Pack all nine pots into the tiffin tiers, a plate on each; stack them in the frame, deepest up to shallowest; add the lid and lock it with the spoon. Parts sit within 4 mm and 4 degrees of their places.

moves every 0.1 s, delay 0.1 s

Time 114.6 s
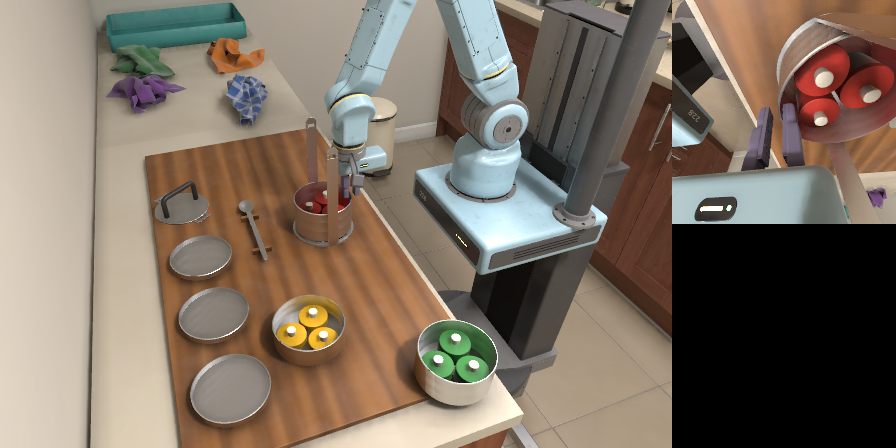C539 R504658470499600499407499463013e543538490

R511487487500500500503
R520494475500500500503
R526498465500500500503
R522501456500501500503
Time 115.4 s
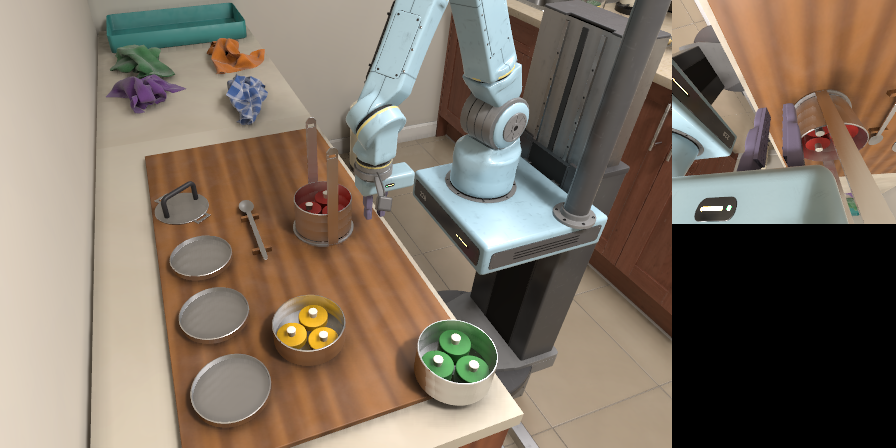C539 R514653441499600500407499464016e550537479

R474502451e477519475
R472503452e476521475
R470502454e478523474
R470502453500501500500e479525473
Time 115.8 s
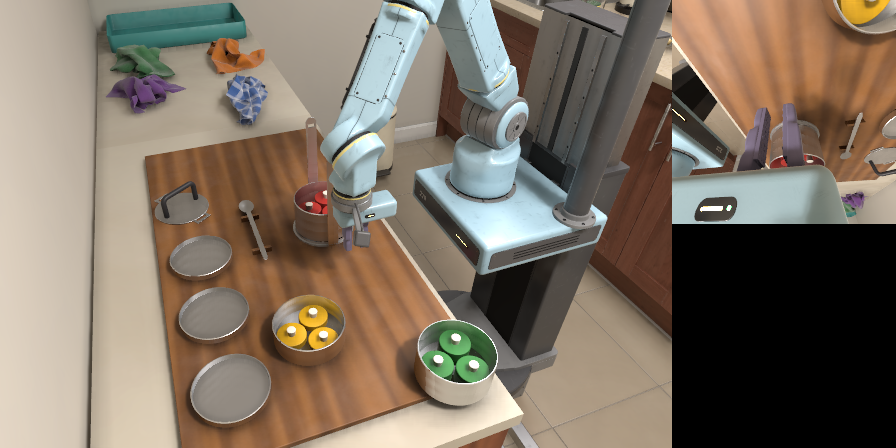C539 R503654419499600500407499464016e541545467

R470502454
R470502454
R469502453
R469502453
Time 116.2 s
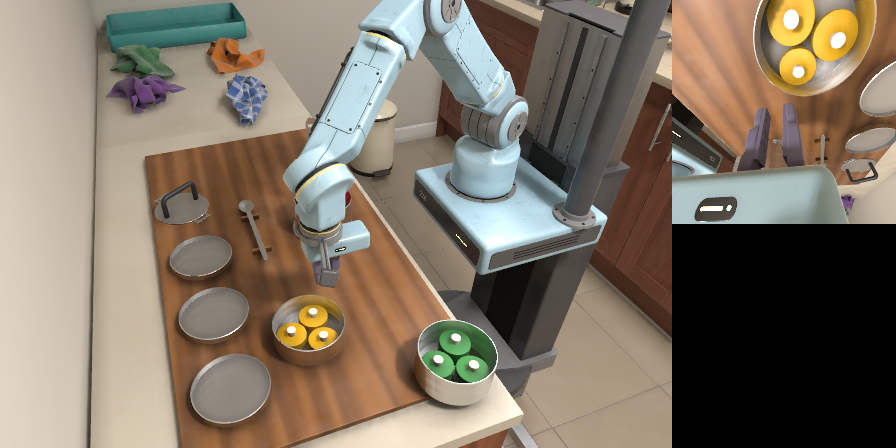C539 R490655399500600500406500465016e533557455

R470503455
R473505459
R475507463
R478510467
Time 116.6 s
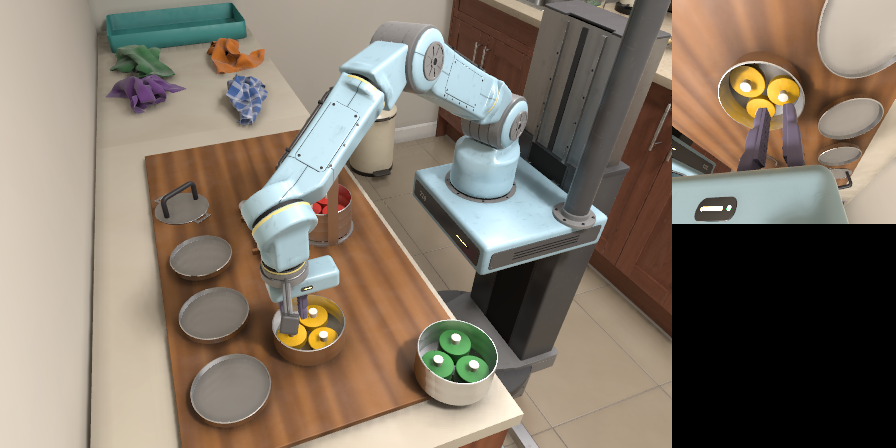C539 R478657380500600500406500465016e526574442

R481516471500501500500
R484520475
R489519483
R494517491
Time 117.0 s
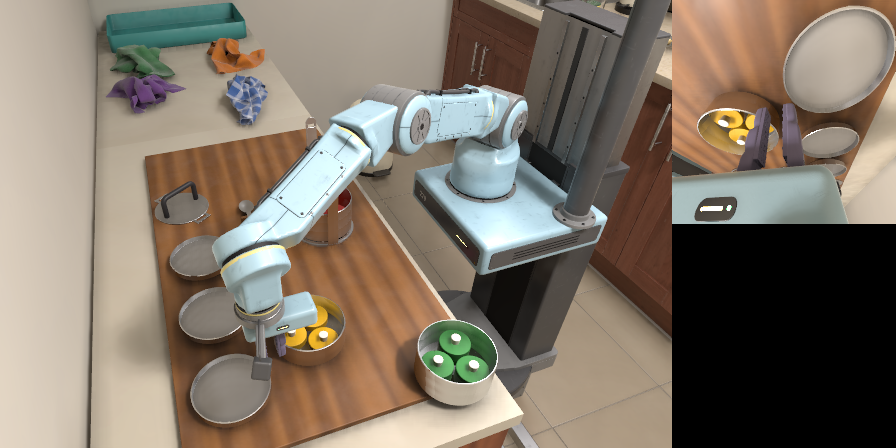C539 R471664368500600501406500466016e522595431

R497511497
hold
hold
hold
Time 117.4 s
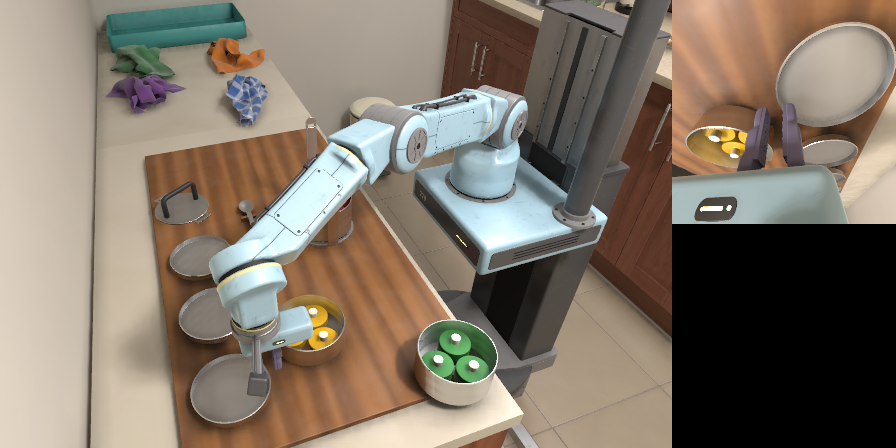C539 R470668367500600500406500466016e521602429

R502507501
R503514501
R502516501
R502513501
